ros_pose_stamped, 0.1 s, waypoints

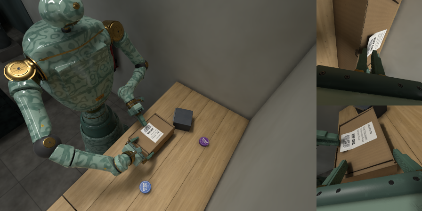R 521 -33 83, -3 85 -52, 98 -7 -17, 110. L 433 68 101, 83 -17 -53, 53 -1 85, 11. Base. Camera 809 -327 977, -36 50 -79, 78 62 4
right_pose: {position: {x: 0.5212, y: -0.0326, z: 0.0833}, orientation: {x: -0.667, y: -0.561, z: -0.303, w: 0.384}}
right_gripper: {position: 0.1100}
left_pose: {position: {x: 0.4329, y: 0.0684, z: 0.1010}, orientation: {x: 0.649, y: 0.585, z: 0.288, w: 0.392}}
left_gripper: {position: 0.0111}
base: {forward: 0.0000, left: 0.0000, turn_left: 0.000}

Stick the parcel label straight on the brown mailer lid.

right_pose: {position: {x: 0.5214, y: -0.0333, z: 0.0786}, orientation: {x: -0.667, y: -0.569, z: -0.304, w: 0.373}}
right_gripper: {position: 0.1099}
left_pose: {position: {x: 0.4327, y: 0.0706, z: 0.1172}, orientation: {x: 0.654, y: 0.599, z: 0.281, w: 0.366}}
